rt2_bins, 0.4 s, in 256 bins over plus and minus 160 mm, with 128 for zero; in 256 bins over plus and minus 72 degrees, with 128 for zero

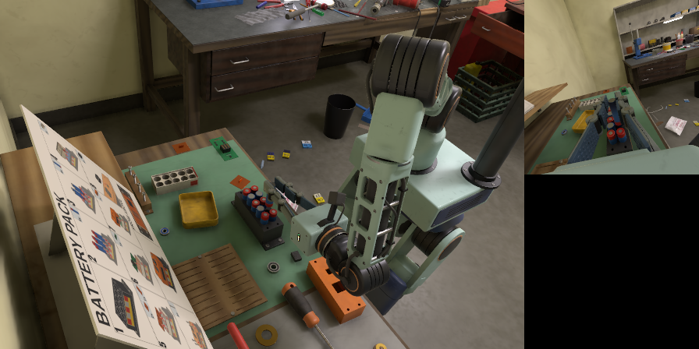R 357 -60 148, 1 -99 -14, -100 -1 0, 17. Base. Camera 790 469 795, -44 -60 -67, -85 51 11

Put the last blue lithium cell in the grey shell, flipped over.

0 128 128 117 127 128 127 238 128 128 128
